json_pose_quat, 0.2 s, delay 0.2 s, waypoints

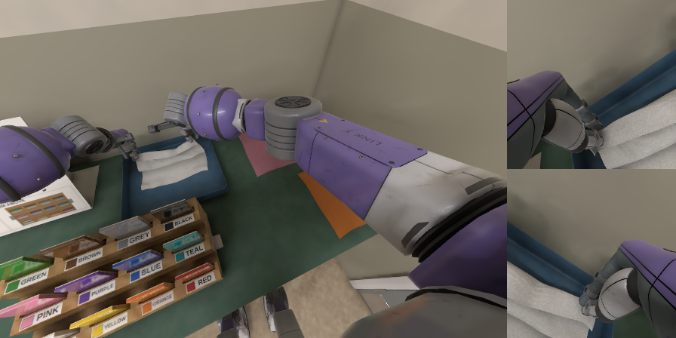R 649 95 85, 3 1 -100, 99 13 3, 0, tips 13 41 124, 22 47 124, 4 51 126, -13 47 122. L 619 284 84, 4 1 -100, -99 -14 -4, 0, tips 16 -40 125, 22 -53 126, 5 -51 126, -13 -47 122. Base. Head -15 55. Camera 141 -19 540, 56 -15 -82, -26 -97 0
{"right": {"position": [0.649, 0.095, 0.085], "rotation": [0.009, 0.658, 0.753, 0.015], "gripper": 0.000, "thumb": [0.013, 0.041, 0.124], "index": [0.022, 0.047, 0.124], "middle": [0.004, 0.051, 0.126], "ring": [-0.013, 0.047, 0.122]}, "left": {"position": [0.619, 0.284, 0.084], "rotation": [0.016, -0.754, 0.657, -0.010], "gripper": 0.000, "thumb": [0.016, -0.040, 0.125], "index": [0.022, -0.053, 0.126], "middle": [0.005, -0.051, 0.126], "ring": [-0.013, -0.047, 0.122]}, "base": [0.000, 0.000, 0.000], "head": [-0.262, 0.958]}

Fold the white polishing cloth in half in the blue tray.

{"right": {"position": [0.659, 0.092, 0.100], "gripper": 0.001, "thumb": [0.016, 0.055, 0.120], "index": [0.020, 0.041, 0.122], "middle": [0.004, 0.046, 0.124]}, "left": {"position": [0.625, 0.287, 0.099], "rotation": [0.012, -0.754, 0.656, -0.009], "thumb": [0.016, -0.058, 0.118], "index": [0.020, -0.040, 0.122], "middle": [0.005, -0.046, 0.124], "ring": [-0.013, -0.048, 0.122]}, "base": [-0.001, 0.000, 0.000], "head": [-0.260, 0.958]}
